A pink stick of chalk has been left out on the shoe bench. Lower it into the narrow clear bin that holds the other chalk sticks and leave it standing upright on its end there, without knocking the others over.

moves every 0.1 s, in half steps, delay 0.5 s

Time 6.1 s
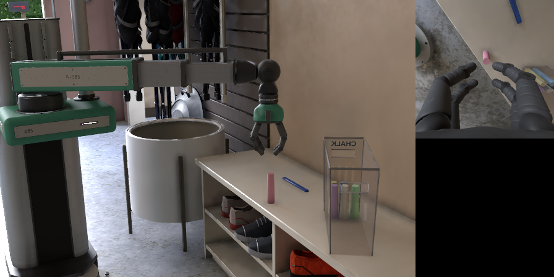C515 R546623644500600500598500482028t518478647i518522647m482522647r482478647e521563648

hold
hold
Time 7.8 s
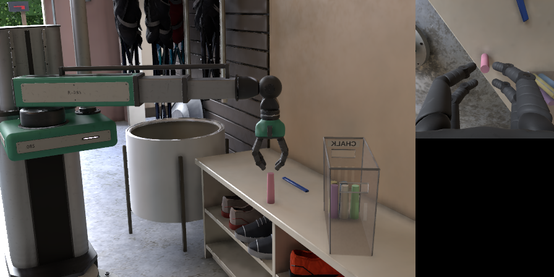C515 R547633644500600500598500482028t518478647i518522647m482522647r482478647e522572648

R500540500e503538499
R500552500e503544499
R500558500e503544499
R500558500e503544499
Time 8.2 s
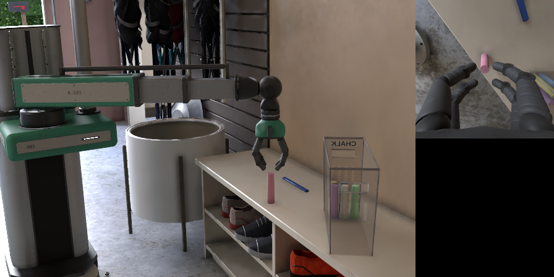C515 R547634644500600500598500482028t518478647i518522647m482522647r482478647e522572648

R500556500e503544499
R500554500e503544499
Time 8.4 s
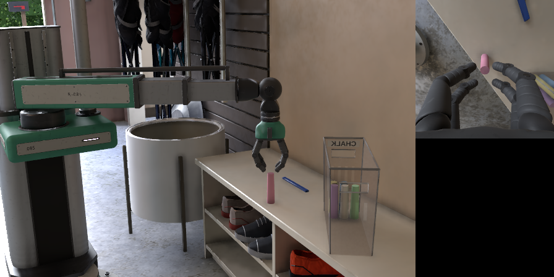C515 R547637644500600500598500482028t518478647i518522647m482522647r482478647e522577648

R500542500e503542499
R500524500e503524499
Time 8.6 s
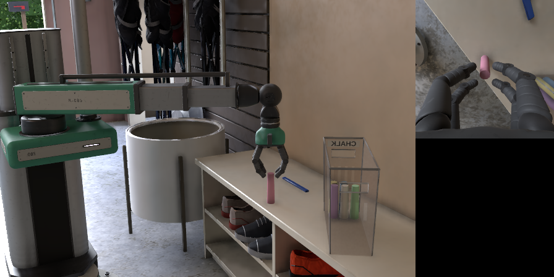C515 R547642644500600500598500482028t518478647i518522647m482522647r482478647e522582648

hold
hold
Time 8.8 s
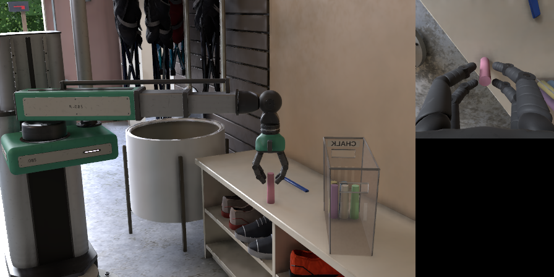C515 R547647644500600500598500482028t518478647i518522647m482522647r482478647e522587648

hold
hold
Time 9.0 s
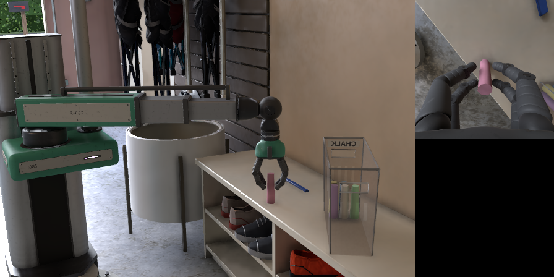C515 R547652644500600500598500482028t518478647i518522647m482522647r482478647e522592648

Rt500515499i500490499m500490499r500510499
Ri500485494r500515495
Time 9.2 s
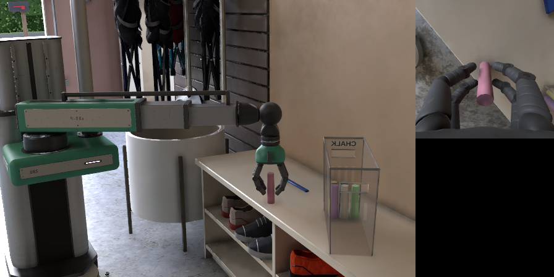C515 R547654644500600500598500482028t518478647i518522647m482522647r482478647e522592648

Rt500513499i500485494m500490499r500515495
Ri500485493m500490498r500514494
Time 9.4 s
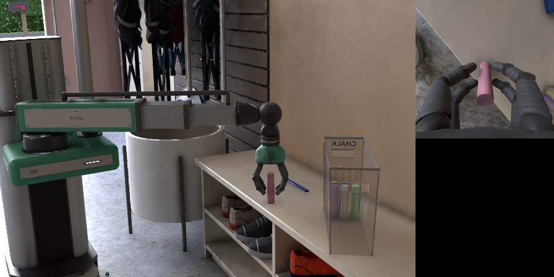C515 R547654644500600500598500482028t518478647i518522647m482522647r482478647e522592648

Rt500502500i500487495m500491499r500512496
Ri500488495
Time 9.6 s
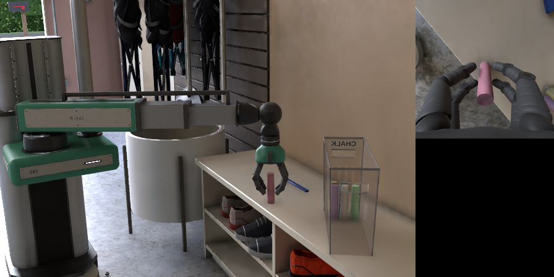C515 R547654644500600500598500482024t518480647i518521647m482521647r482479647e522592648

Rr500507498
Rm500495498
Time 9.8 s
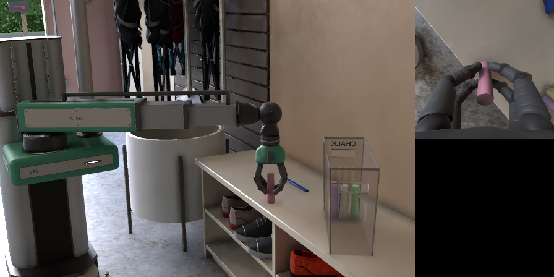C515 R547654644500600500598500482001t518492646i518509642m482513646r482491643e522592648

hold
hold
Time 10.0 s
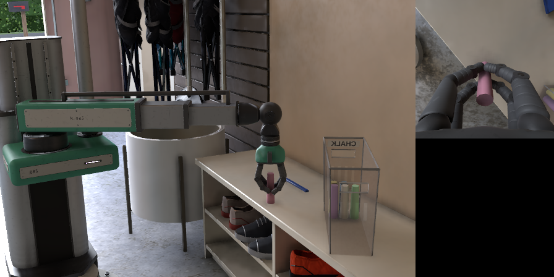C515 R547654644500600500598500482000t518492646i518504641m482509645r482496641e522592648

Rr500504498
R500496500
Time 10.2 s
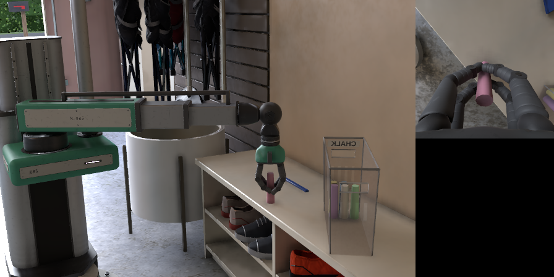C515 R547654644500600500598500482000t518491647i518502640m482509647r482498641e522592648

R500488500e503488499
R500478500e503478499
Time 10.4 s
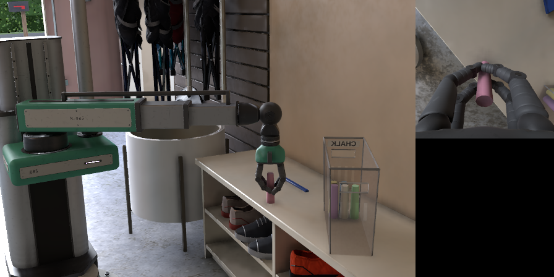C515 R547654644500600500598500482000t518491647i518502640m482509647r482498641e522592648

R500468500e503468499
R500460500e503462499
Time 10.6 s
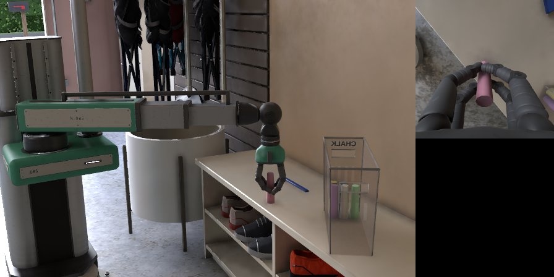C515 R547654644500600500598500482000t518491647i518502640m482509647r482498641e522592648

R500452500e503458499
R500444500e503456499
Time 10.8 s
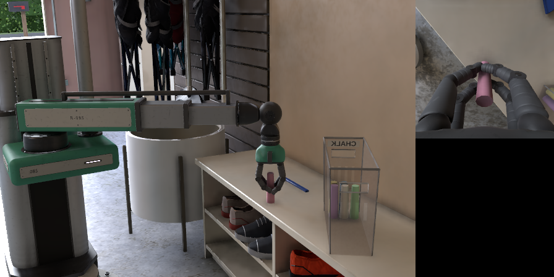C515 R547653644500600500598500482000t518491647i518502640m482509647r482498641e522591648

R500442500e503456499
R500442500e503456499
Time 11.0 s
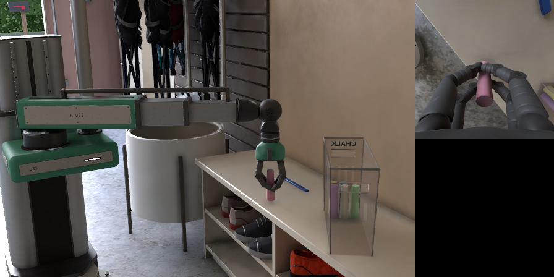C515 R547649644500600500598500482000t518491647i518501640m482509647r482498641e522588648

R500444500e503458499
R500444500e503458499
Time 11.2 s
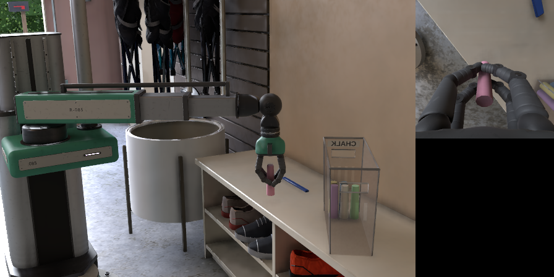C515 R547644644500600500598500482000t518491647i518501640m482509647r482498641e522583648

R500442500e503458499
R500442500e503456499
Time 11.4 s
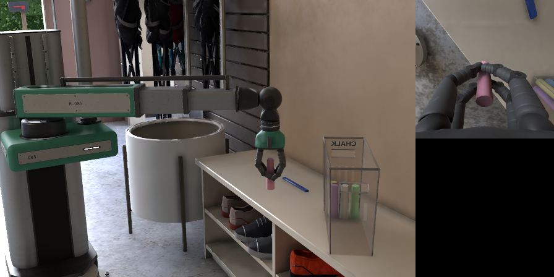C515 R547639644500600500598500482000t518491647i518501640m482509647r482498641e522578648

R500442500e503458499
R500442500e503456499
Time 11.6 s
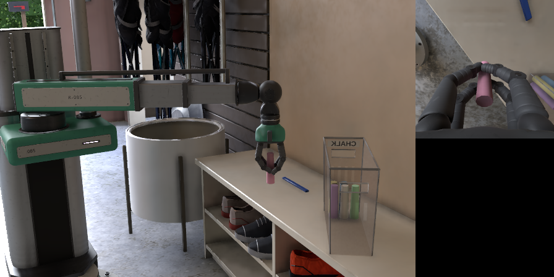C515 R547634644500600500598500482000t518491647i518501640m482509647r482498641e522573648

R500444500e503456499
R500444500e503456499
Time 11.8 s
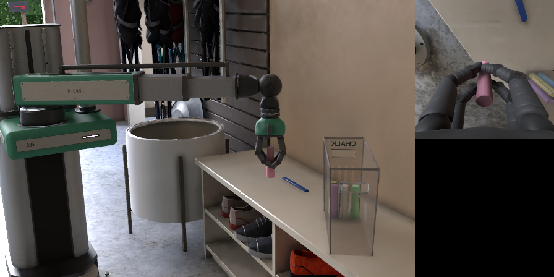C515 R547629644500600500598500482000t518491647i518501640m482509647r482498641e522568648

R500444500e503456499
R500444500e503458499
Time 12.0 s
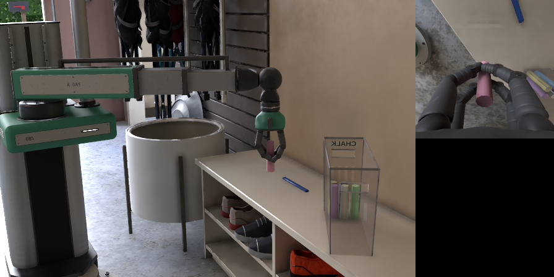C515 R547624644500600500598500482000t518491647i518501640m482509647r482498641e522563648

R500442500e503456499
R500442500e503456499
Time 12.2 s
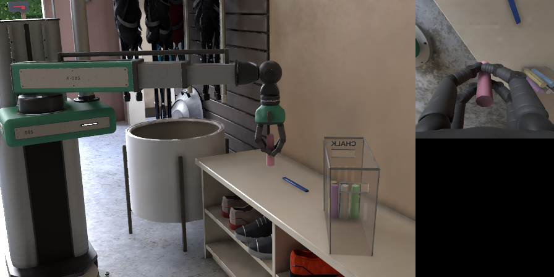C515 R547619644500600500598500482000t518491647i518501640m482509647r482498641e522558648

R500444500e503456499
R500444500e503456499
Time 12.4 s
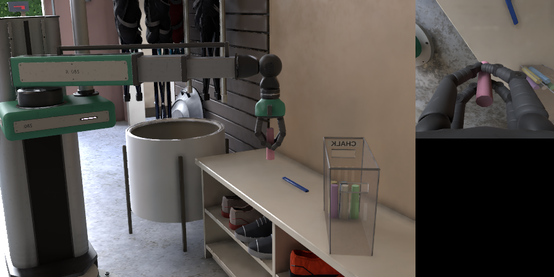C515 R547614644500600500598500482000t518491647i518501640m482509647r482498641e522553648

R500444500e503456499
R500444500e503458499
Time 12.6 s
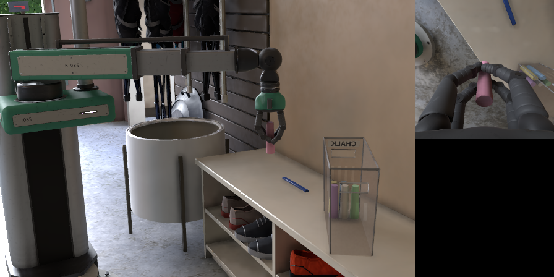C515 R547609644500600500598500482000t518491647i518501640m482509647r482498641e522548648

R500450500e503456499
R500458500e503458499
